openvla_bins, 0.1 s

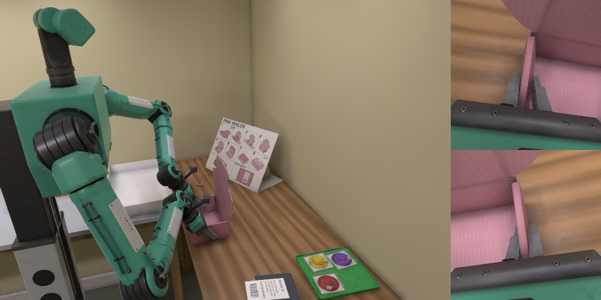R -46 325 1292, 63 66 42, 26 33 -91, 9. L -102 240 1470, 64 65 42, 25 33 -91, 20. Base. Camera 807, -5 -93 -37

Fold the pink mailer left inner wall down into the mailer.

128 128 128 128 128 128 1 128 128 128 128 128 128 16 128 128 128
